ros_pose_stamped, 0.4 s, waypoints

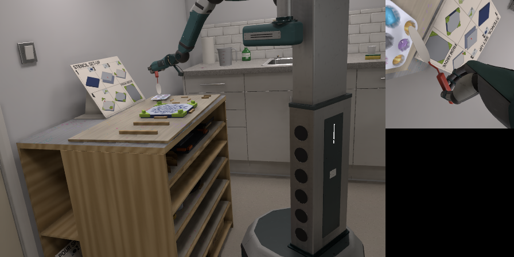R 819 199 1019, 88 -35 -32, 37 93 0, 13, tips 16 33 124, 23 61 125, 6 60 125. Base. Camera -869 1216 1227, 77 -57 -28, -61 -79 -9
pose: {position: {x: 0.8190, y: 0.1986, z: 1.0190}, orientation: {x: 0.153, y: 0.797, z: -0.109, w: 0.574}}
gripper: {position: 0.0126}
thumb: {thumb_x: 0.0156, thumb_y: 0.0329, thumb_z: 0.1242}
index: {index_x: 0.0232, index_y: 0.0613, index_z: 0.1249}
middle: {middle_x: 0.0062, middle_y: 0.0598, middle_z: 0.1254}
base: {forward: 0.0000, left: 0.0000, turn_left: 0.000}

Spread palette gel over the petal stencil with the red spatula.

pose: {position: {x: 0.8147, y: 0.1984, z: 1.0006}, orientation: {x: 0.136, y: 0.796, z: -0.123, w: 0.577}}
gripper: {position: 0.0000}
thumb: {thumb_x: 0.0165, thumb_y: 0.0515, thumb_z: 0.1177}
index: {index_x: 0.0220, index_y: 0.0532, index_z: 0.1221}
middle: {middle_x: 0.0056, middle_y: 0.0490, middle_z: 0.1205}
base: {forward: -0.0001, left: 0.0000, turn_left: 0.000}
